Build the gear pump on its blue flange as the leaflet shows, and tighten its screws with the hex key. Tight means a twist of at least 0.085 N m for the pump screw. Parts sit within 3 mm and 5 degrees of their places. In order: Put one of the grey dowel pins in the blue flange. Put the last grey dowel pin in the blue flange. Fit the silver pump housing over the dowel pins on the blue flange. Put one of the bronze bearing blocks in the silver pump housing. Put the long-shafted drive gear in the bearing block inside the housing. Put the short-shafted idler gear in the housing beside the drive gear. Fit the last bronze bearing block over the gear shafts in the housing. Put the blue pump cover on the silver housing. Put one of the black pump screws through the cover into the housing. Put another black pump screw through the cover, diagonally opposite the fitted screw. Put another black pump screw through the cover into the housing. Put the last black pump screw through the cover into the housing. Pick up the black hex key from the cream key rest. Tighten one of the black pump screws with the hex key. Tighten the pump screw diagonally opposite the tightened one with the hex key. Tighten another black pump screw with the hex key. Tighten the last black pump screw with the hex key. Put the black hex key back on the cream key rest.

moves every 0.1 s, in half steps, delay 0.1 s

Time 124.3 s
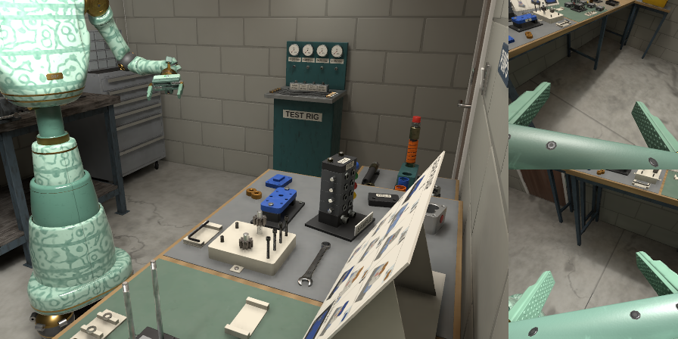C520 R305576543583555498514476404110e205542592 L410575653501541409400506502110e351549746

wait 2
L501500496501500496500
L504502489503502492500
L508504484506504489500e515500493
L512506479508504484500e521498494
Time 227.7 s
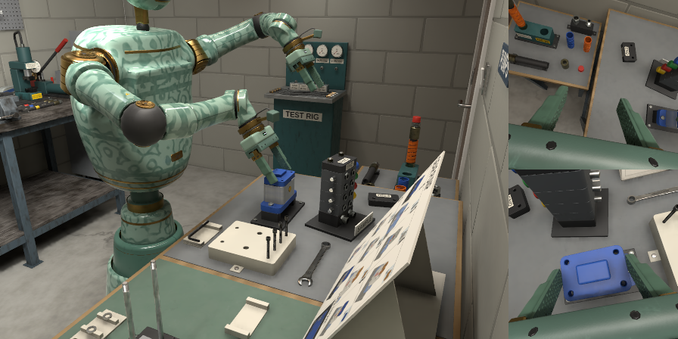C520 R518598500553581474457500410084e443551459 L551554577552582475456500410067e508508662

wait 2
R497496501
hold
R500496500
hold
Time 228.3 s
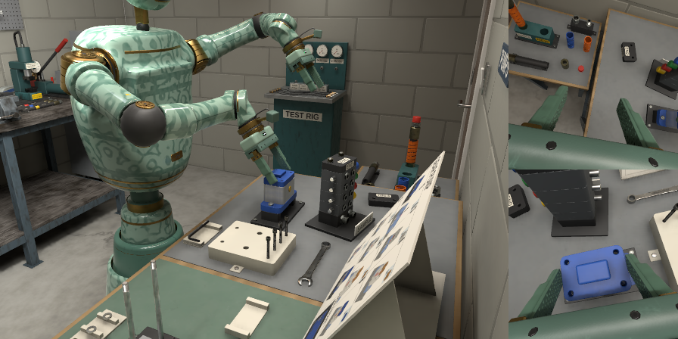C520 R518598500553581474457500410084e443551458 L551554577552582475456500410067e508508662

R497496501
hold
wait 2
R500498500500500500518
hold
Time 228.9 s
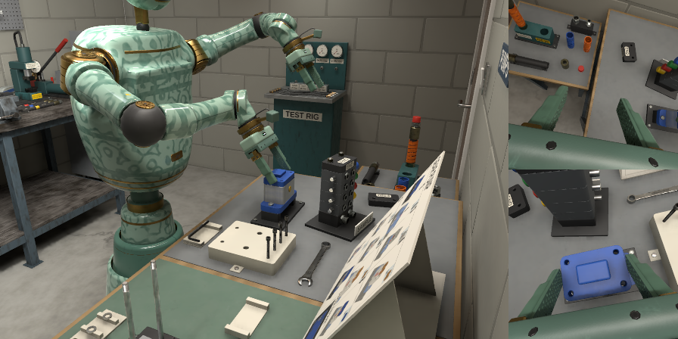C520 R518598500553581474457500410084e443551458 L551554577552582475456500410067e508508662

hold
R497500501
hold
hold
hold
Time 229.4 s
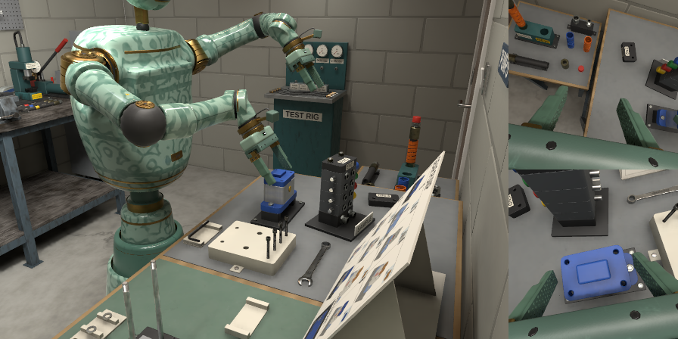C520 R518598500553581474457500410102e443551459 L551554577552582475456500410067e508508662

R500492500
R501484498
R500474500
R499468497502504501460
R498466480510526501460
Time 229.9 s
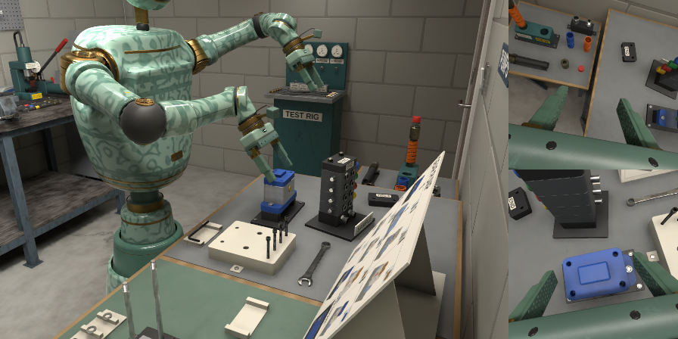C520 R518595500553581474457500410102e443550458 L551554577552582475456500410067e508508662

R498470461520552505460
R500482439530572506468
R500492420535586508500
R500502413537592508500
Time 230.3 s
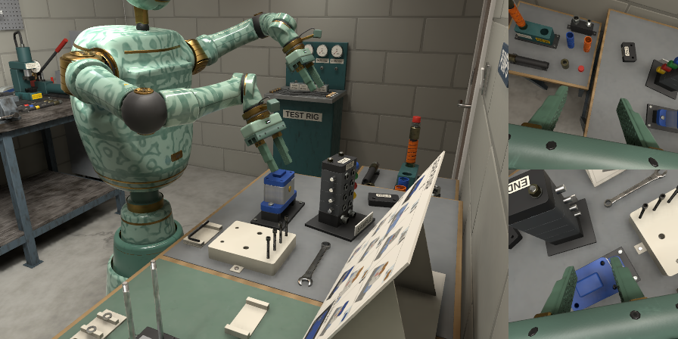C520 R518589492541586470428510431037e444544458 L551554577552582475456500410067e508508662

R500508413537594508500
R499514417535594508500
R499518422535592508500
R502524427536590506500
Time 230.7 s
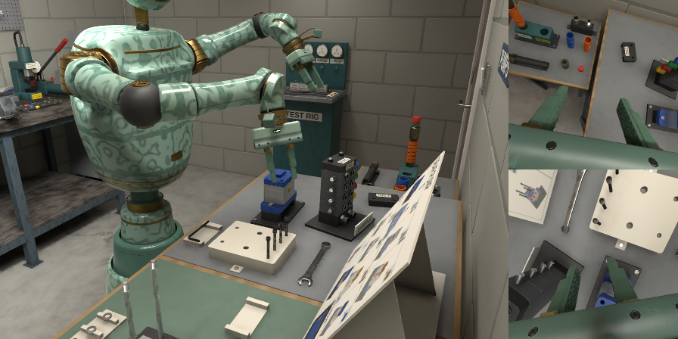C520 R518591471512597479401514508037e444540457 L551554577552582475456500410067e508508662

R503528436532582505500
R502528456524564504500
R500524475516544503500
R499514489508524503500
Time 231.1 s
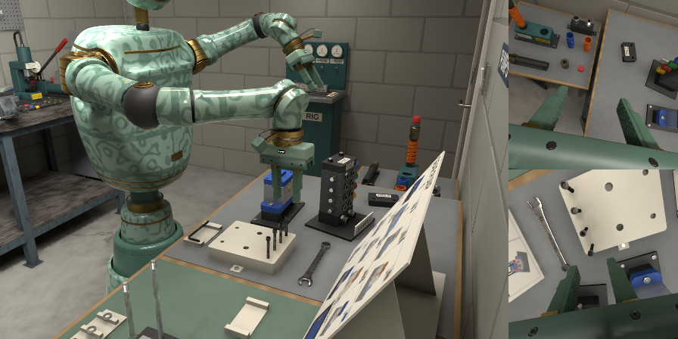C520 R519596460501600496418503557037e446542459 L551554577552582475456500410067e508508662

R499504497502506501500
hold
hold
R500510500500500500484
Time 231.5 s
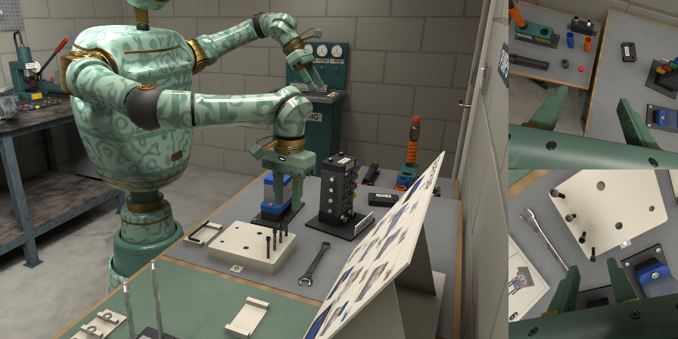C520 R519598458500600500425500566037e446543459 L551554577552582475456500410067e508508662

R500520500
R498522499
R498520499
R498518499
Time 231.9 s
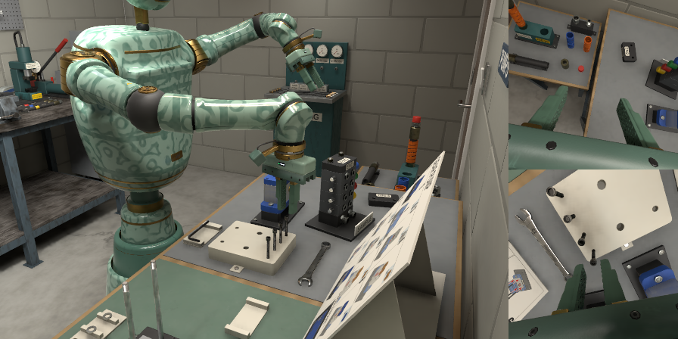C520 R519602458500600500425500566021e446544460 L551554577552582475456500410067e508508662

R497516501
R500514500
R500510500
hold
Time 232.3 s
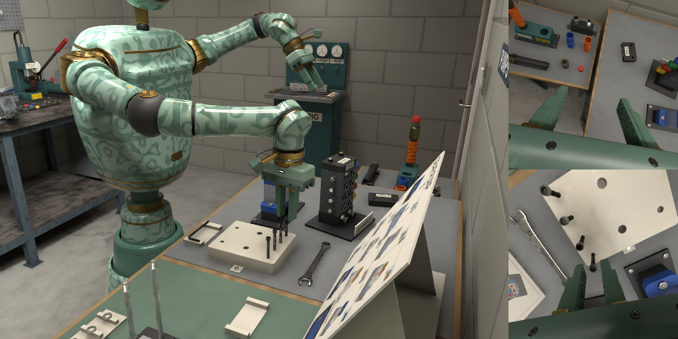C520 R519606458500600500425500566021e446547460 L551554577552582475456500410067e508508662

hold
R498500499500498500479
hold
hold
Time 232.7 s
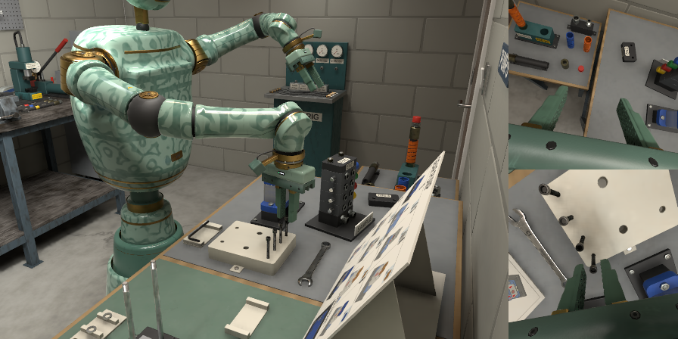C520 R519606458500600500424500565009e446547461 L551554577552582475456500410067e508508662

hold
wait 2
R499488502
R499476502
R500464500
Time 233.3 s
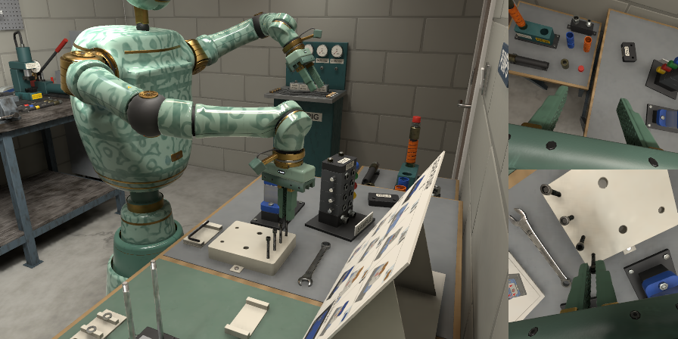C520 R519605458500600500424500565009e446547460 L551554577552582475456500410067e508508662

R500456500
R499446504
R500436513
R503422535
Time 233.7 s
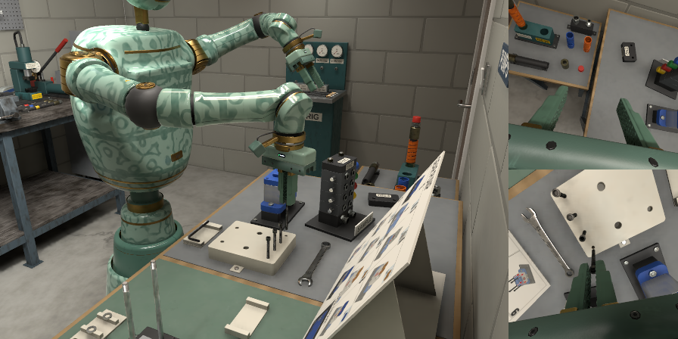C520 R519595459500600500424500565009e446542459 L551554577552582475456500410067e508508662

R507414559
R508424581
R510442594e523456527
R513458606
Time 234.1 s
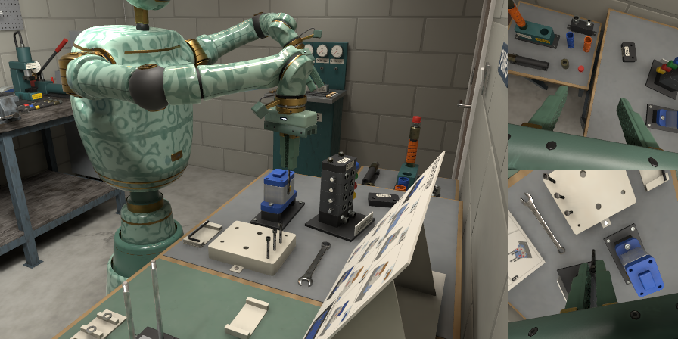C520 R521577475500600500424500565009e450530463 L551554577552582475456500410067e508508662

R513472612
R513486612
R512498601
R510510577
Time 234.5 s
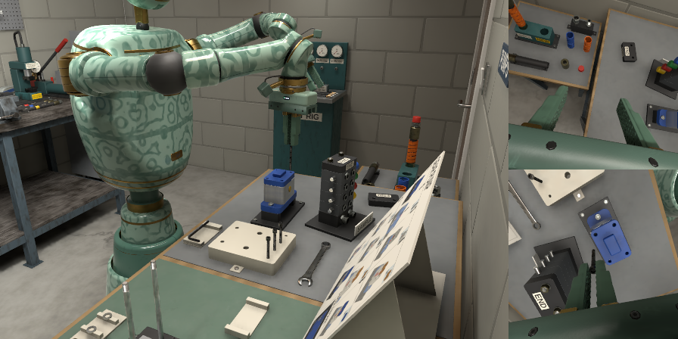C520 R524573497500600500424500565009e455527470 L551554577552582475456500410067e508508662

R504518550
R500514523
R499504508
hold
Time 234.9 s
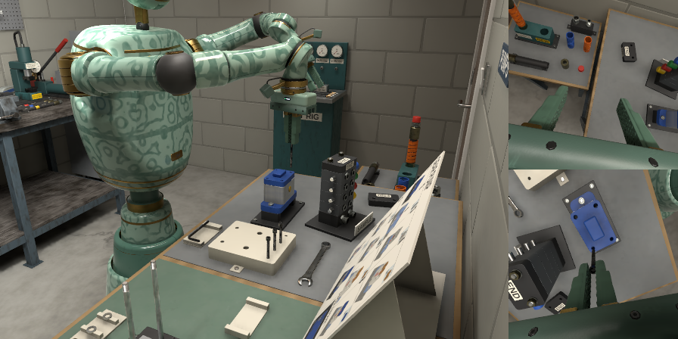C520 R525576506500600500424500565009e459528476 L551554577552582475456500410067e508508662

hold
R500508500497500501500
R501516498
R500518500497500501500
R500518500
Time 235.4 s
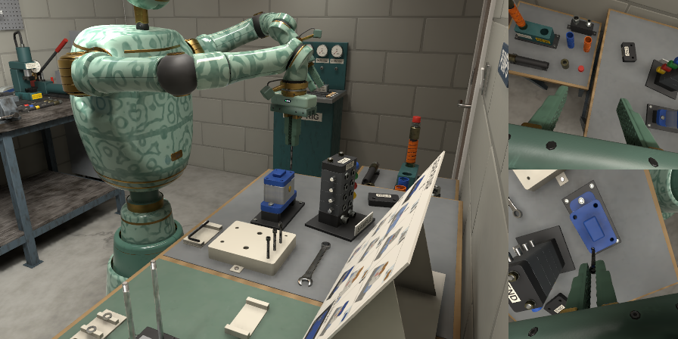C520 R525578506499600499424500565009e460529476 L551554577552582475456500410067e508508662

R497516501
R497516501
R500516500
R500516500
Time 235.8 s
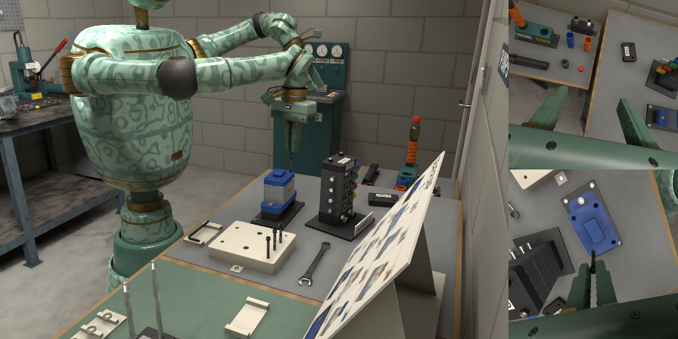C520 R525582506499600498424500565009e460531476 L551554577552582475456500410067e508508662

R500510500
hold
hold
R497498501
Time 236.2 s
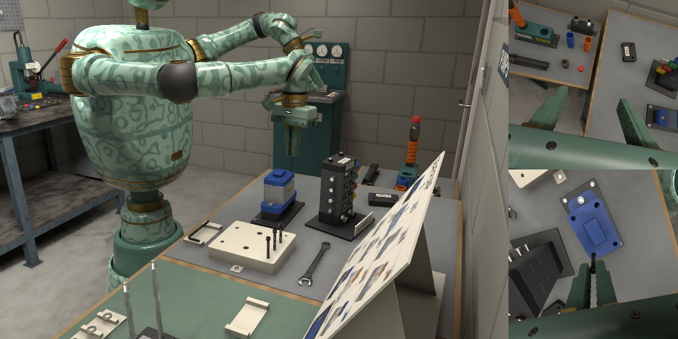C520 R525585506499600498424500565009e460532477 L551554577552582475456500410067e508508662

hold
R498500499
R500510500
R500522500
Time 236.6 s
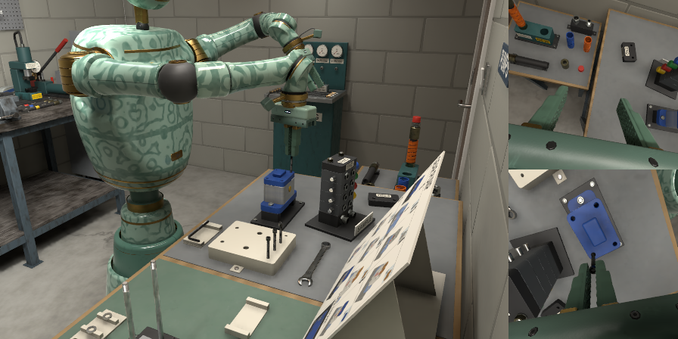C520 R525585506499600498424500565009e460532476 L551554577552582475456500410067e508508662

R497530501
R498534499
R498532499
R500528500
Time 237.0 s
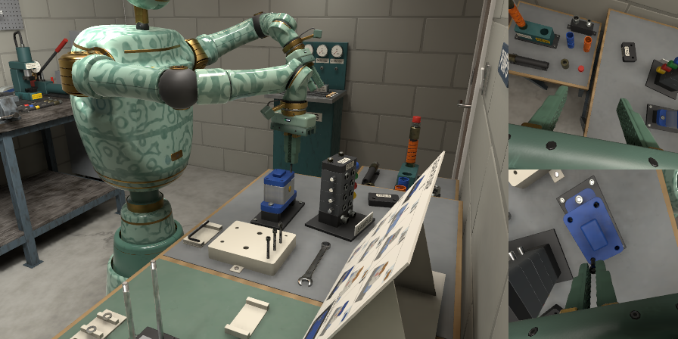C520 R525591506499600498424500565009e460536476 L551554577552582475456500410067e508508662

R500520500
R497514501
R497508501
hold
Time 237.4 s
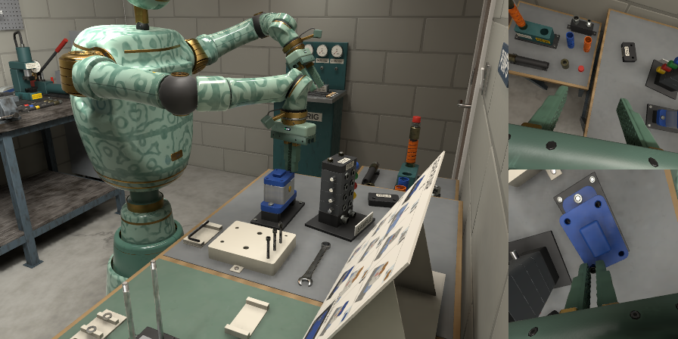C520 R525596506499600498424500565009e460539477 L551554577552582475456500410067e508508662

R497502501500500500500
hold
R500500500
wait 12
R500500500500500500510
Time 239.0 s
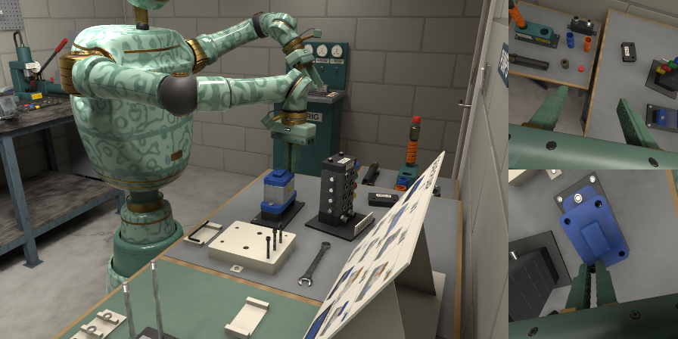C520 R525596506499600498424500565009e460539477 L551554577552582475456500410067e508508662

R497500501500500500508
hold
R497500501
hold
hold
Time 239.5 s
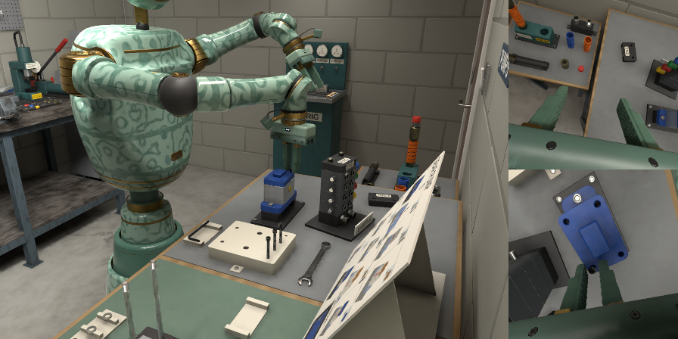C520 R525596506499600498424500565017e460539477 L551554577552582475456500410067e508508662

R500492500
R500478500
R497466490500500500520
R493464466
R488472437
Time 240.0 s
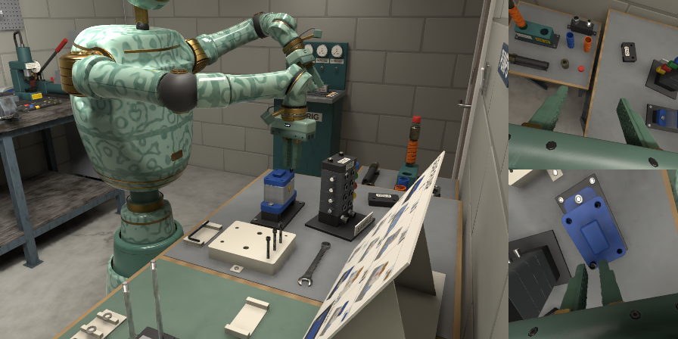C520 R525592505499600498424500565028e460537476 L551554577552582475456500410067e508508662

R483486412 L498500499
R480498396501500498500
R480506392
R480510392
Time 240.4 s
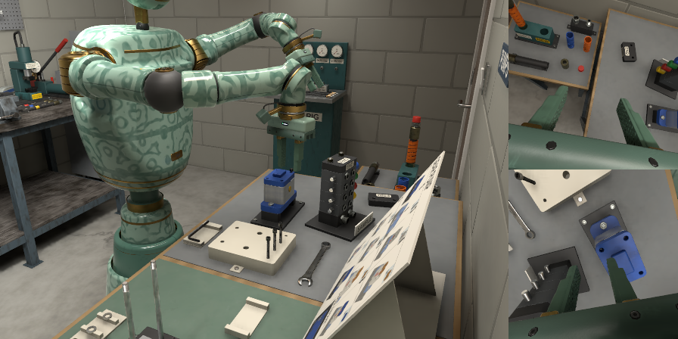C520 R521589484500600499424501565037e451537464 L551554577552582475456500410067e508508662

R480516392502500501500
R480520396
R482526403
R485528419
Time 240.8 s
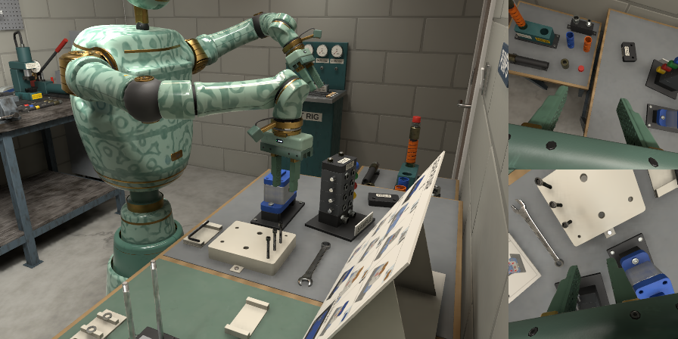C520 R517592464500600500424500565037e445539458 L551554577552582475456500410067e508508662

R490530444
R494524468
R498512489
hold
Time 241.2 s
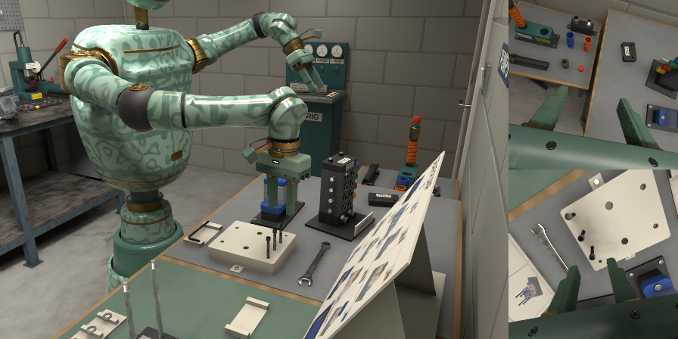C520 R515598451500600500424500565037e443543457 L551554577552582475456500410067e508508662

hold
hold
hold
R499508502501500498484
R499518502
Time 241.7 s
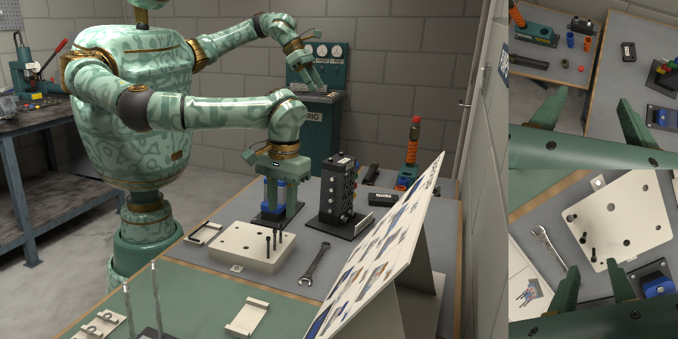C520 R515599450500600500424500565032e443543457 L551554577552582475456500410067e508508662

R497522501
R499522502
R499520502
R500516500
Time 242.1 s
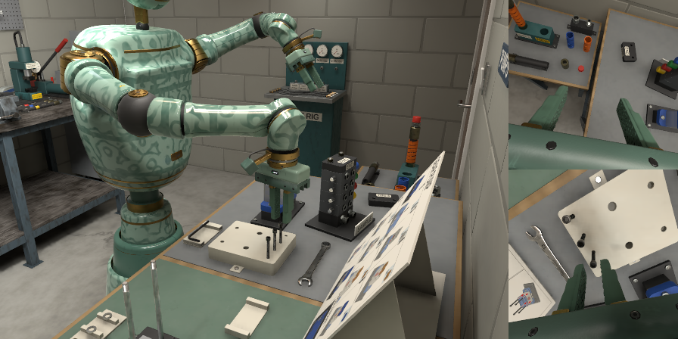C520 R515604451501600500424500565021e443546457 L551554577552582475456500410067e508508662

R498514499
R498510499
hold
hold
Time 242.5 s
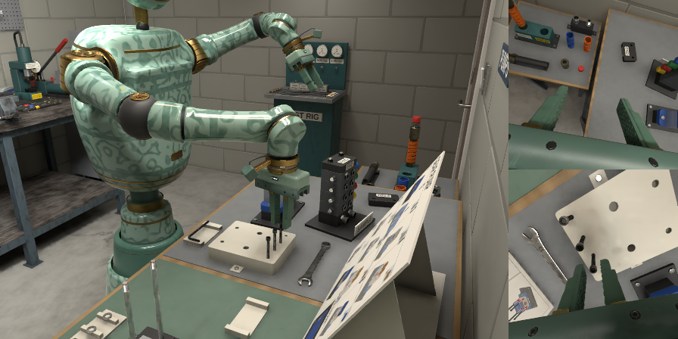C520 R515606451501600500424500565021e443547457 L551554577552582475456500410067e508508662

R499498502500500500479
hold
hold
hold
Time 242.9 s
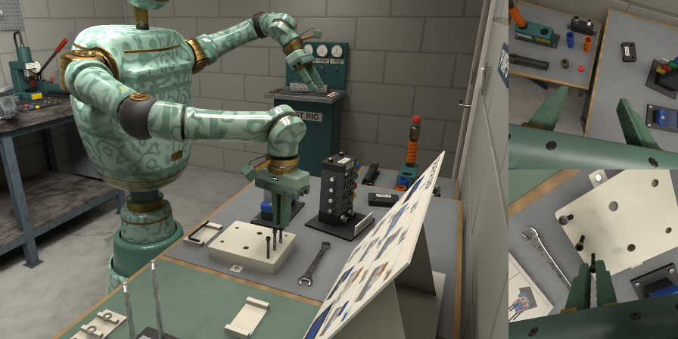C520 R515606451500600500424500565009e443547457 L551554577552582475456500410067e508508662

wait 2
R500490500
R500478500
R498466499
R497456503
R495448521
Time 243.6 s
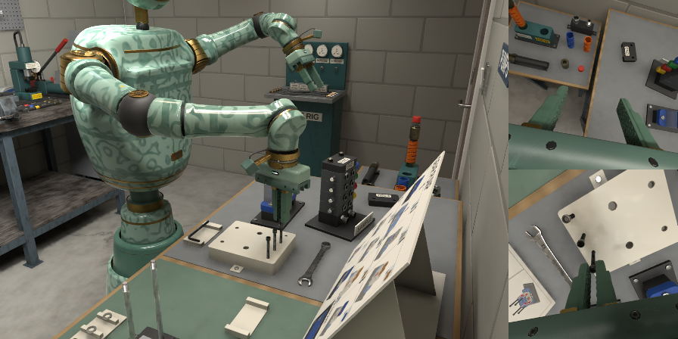C520 R515601451501600500424500565009e442544456 L551554577552582475456500410067e508508662

R493442544
R491438571e496462492
R486440590
R484444604
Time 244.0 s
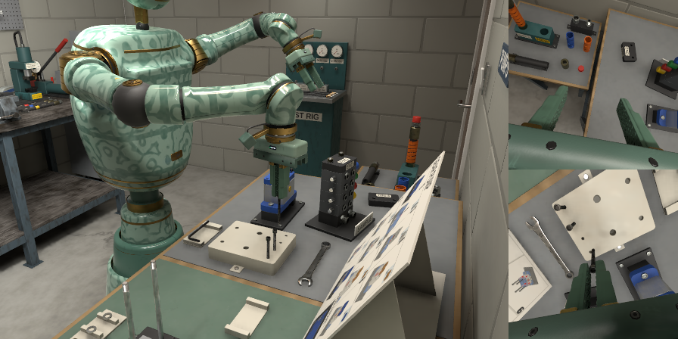C520 R514589462501600499424501565009e441536454 L551554577552582475456500410067e508508662

R482450608
R483456606
R484462602
R488476585
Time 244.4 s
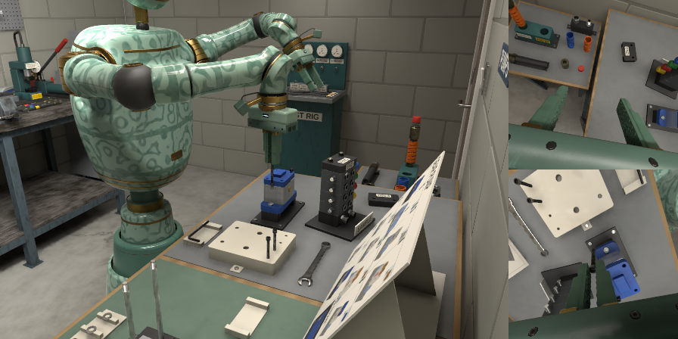C520 R511579482501600499424501565009e443531456 L551554577552582475456500410067e508508662

R490488562
R493496533
hold
R499500502
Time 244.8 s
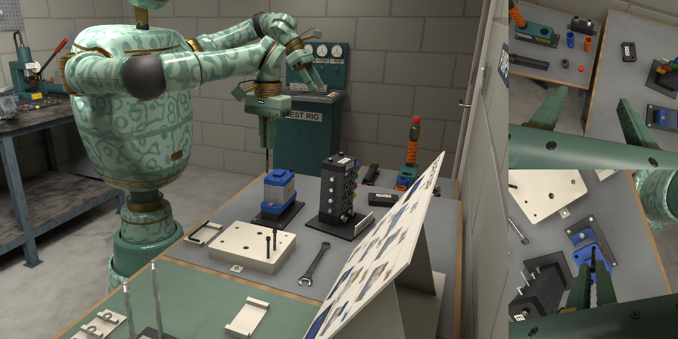C520 R509576495500600500424501565009e446527459 L551554577552582475456500410067e508508662

hold
hold
hold
R500508500
R500516500
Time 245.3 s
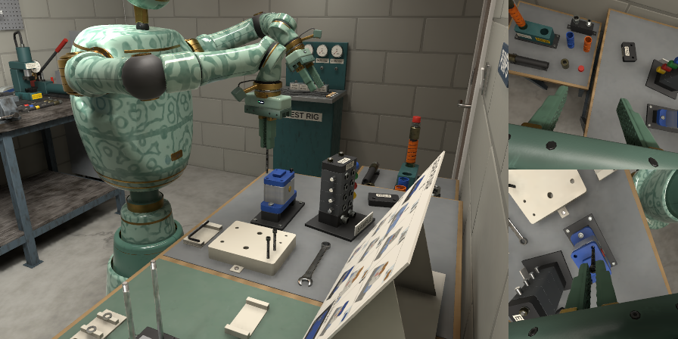C520 R509576496500600500424500565009e446527459 L551554577552582475456500410067e508508662

R500518500
R500518500
R498518499498502499500
R498516499
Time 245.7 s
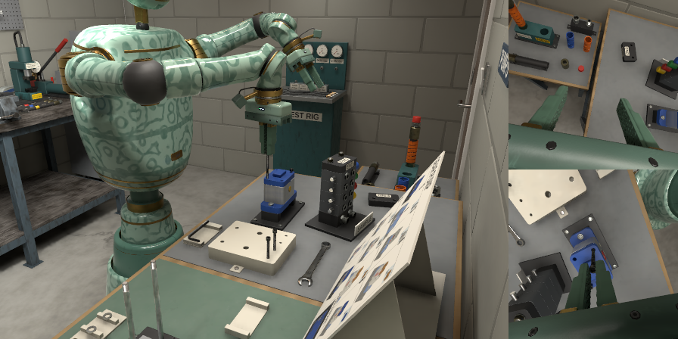C520 R509581496500600500424500565009e446530459 L551554577552582475456500410067e508508662

R500516500
R500516500
R499510502
hold
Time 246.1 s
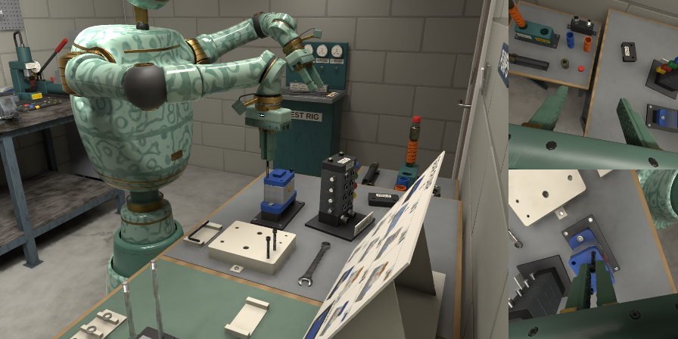C520 R509584496500600499425501566009e446532459 L551554577552582475456500410067e508508662

hold
R498498499
R498500499
R500510500
R500522500
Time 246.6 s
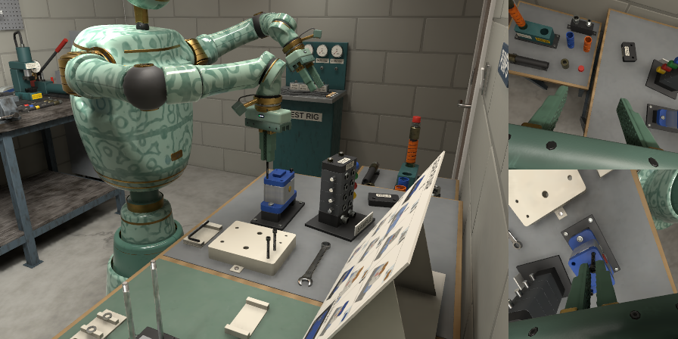C520 R509585496501600499425501566009e446532459 L551554577552582475456500410067e508508662

R498530499
R498534499
R497532501
R499528502
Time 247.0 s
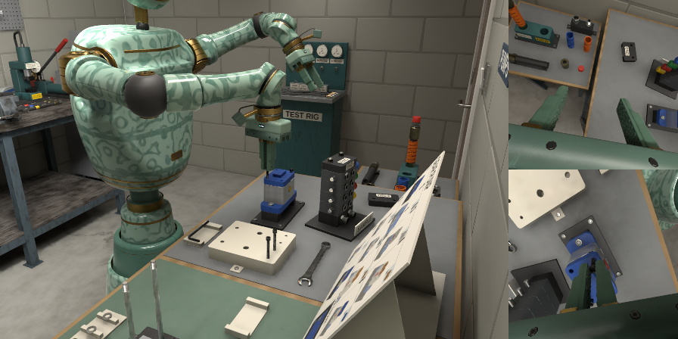C520 R509592495500600499425501566009e446536459 L551554577552582475456500410067e508508662

R500520500
R498514499
R498506499
R497502501
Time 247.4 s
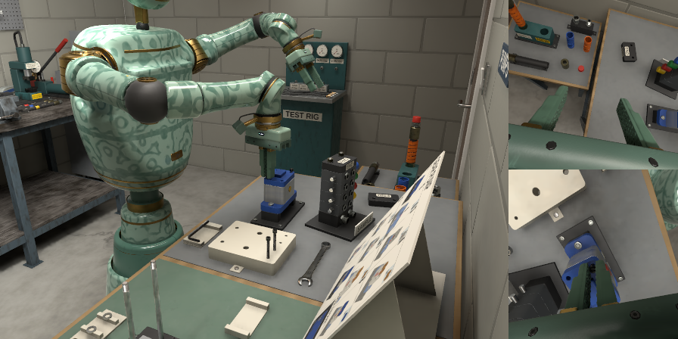C520 R509596495501600499425502566009e446539459 L551554577552582475456500410067e508508662

hold
hold
R500500500500500500500
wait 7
R500500500500500500510
R497500501500500500508
R497502501502500501500
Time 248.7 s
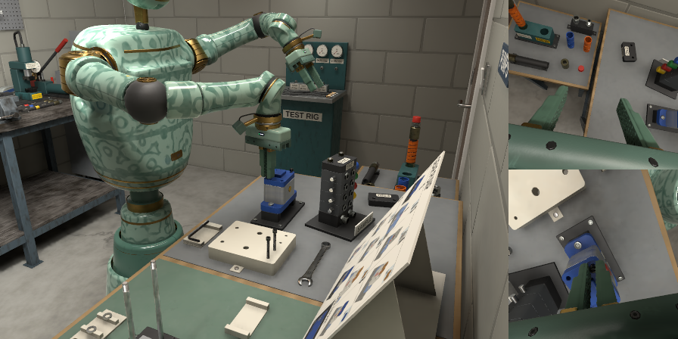C520 R509596495501600499425501566016e446539459 L551554577552582475456500410067e508508662

hold
hold
hold
R500494500
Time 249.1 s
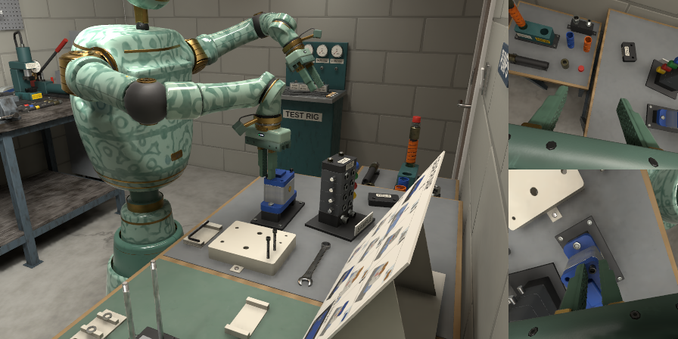C520 R509596495501600500425501566017e446540459 L551554577552582475456500410067e508508662

R500482500
R500468494500498500520
R500464468500492500500
R501468435500484500500
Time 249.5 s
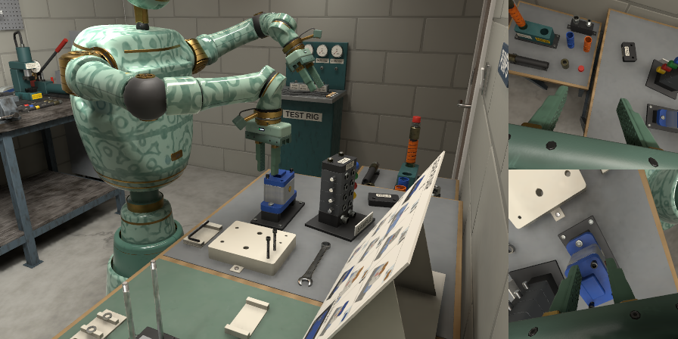C520 R509591494501600500424501565037e446538459 L551554577552582475456500410067e508508662

R504482402500474500500
R507498380500466500500
R506512375500462500500
R506518377498460499500
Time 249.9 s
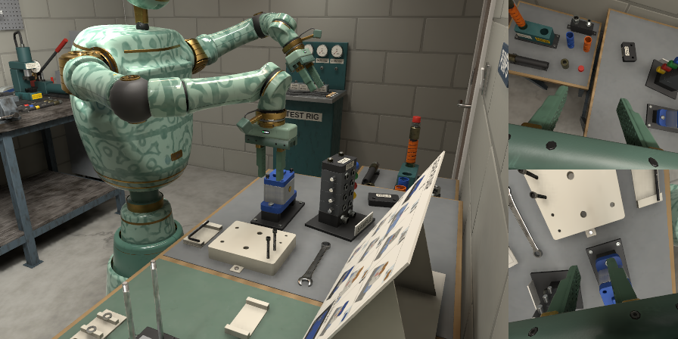C520 R510589472501600501412500547037e441538454 L551554577552582475456500410067e508508662

R505526381498462499500
R503532391498468499500
R502536420498478499500
R502534450498488499500
